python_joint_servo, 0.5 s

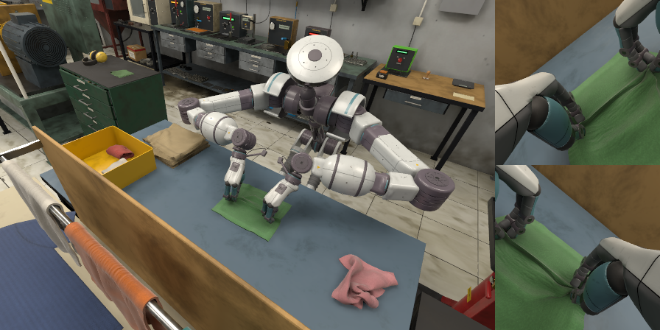R joints 114 45 -80 128 46 -82 70, 669 -41 24, 5 1 -100, 97 23 5, 1, tips 23 51 151, 31 73 154, 6 72 153. L joints 120 58 -88 133 47 -76 73, 658 145 21, 5 -1 -100, -99 11 -5, 0, tips 23 -50 151, 31 -72 154, 6 -70 153. Torso joints 266. Base. Camera 1312 462 825, -65 -45 -61, -60 80 5
right.servo_j([1.985, 0.777, -1.402, 2.239, 0.798, -1.427, 1.227])
right.gripper.move(0.001)
right.move_thumb(0.023, 0.051, 0.151)
right.move_index(0.031, 0.073, 0.154)
right.move_middle(0.006, 0.072, 0.153)
left.servo_j([2.100, 1.008, -1.537, 2.315, 0.825, -1.329, 1.280])
left.gripper.move(0.000)
left.move_thumb(0.023, -0.050, 0.151)
left.move_index(0.031, -0.072, 0.154)
left.move_middle(0.006, -0.070, 0.153)
torso.move(0.266)
base.move(0.000, 0.000, 0.000)

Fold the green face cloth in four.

right.servo_j([2.019, 0.776, -1.401, 2.241, 0.834, -1.436, 1.226])
right.gripper.move(0.000)
right.move_thumb(0.024, 0.071, 0.142)
right.move_index(0.030, 0.056, 0.148)
right.move_middle(0.007, 0.064, 0.150)
left.servo_j([2.124, 1.009, -1.522, 2.316, 0.865, -1.345, 1.267])
left.move_thumb(0.025, -0.072, 0.142)
left.move_index(0.030, -0.054, 0.147)
left.move_middle(0.006, -0.063, 0.150)
torso.move(0.265)
